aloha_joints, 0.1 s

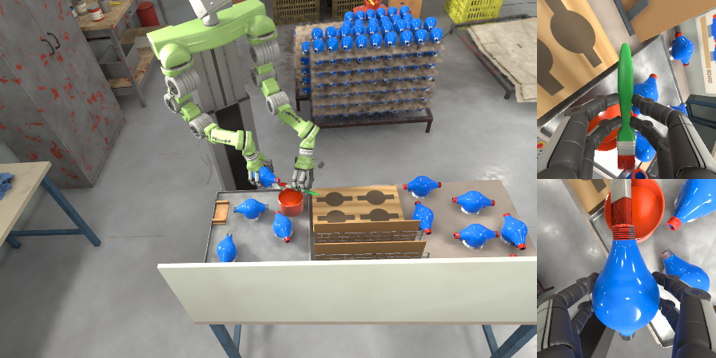R joints -19 -37 82 64 145 130 -145, 416 -31 160, 3 22 -98, 51 -84 -17, 69, tips 19 -43 146, 18 42 146, -18 41 146, -18 -43 147. L joints -2 -22 73 53 53 -93 146, 578 76 164, 40 -43 -81, 32 -76 56, 12, tips 18 12 146, 18 -16 146, -18 -11 145, -18 10 145. Torso joints 719. Base. Camera 1538 -411 1396, -65 23 -73, 45 88 -12
[-0.037, -0.388, 1.274, 0.925, 0.916, -1.615, 2.553, 0.10, 0.018, 0.012, 0.146, 0.018, -0.016, 0.146, -0.018, -0.011, 0.145, -0.018, 0.010, 0.145, -0.333, -0.642, 1.432, 1.123, 2.525, 2.264, -2.532, 0.55, 0.019, -0.043, 0.146, 0.018, 0.042, 0.146, -0.018, 0.041, 0.146, -0.018, -0.043, 0.147, 0.719, 0.000, 0.000, 0.000]

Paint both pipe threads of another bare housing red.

[-0.054, -0.368, 1.276, 0.911, 0.907, -1.612, 2.574, 0.00, 0.018, -0.020, 0.126, 0.018, 0.030, 0.114, -0.018, 0.033, 0.112, -0.018, -0.032, 0.114, -0.333, -0.643, 1.437, 1.121, 2.521, 2.270, -2.537, 0.43, 0.019, -0.008, 0.138, 0.020, -0.010, 0.127, -0.016, -0.010, 0.126, -0.016, 0.012, 0.126, 0.719, 0.000, 0.000, 0.000]
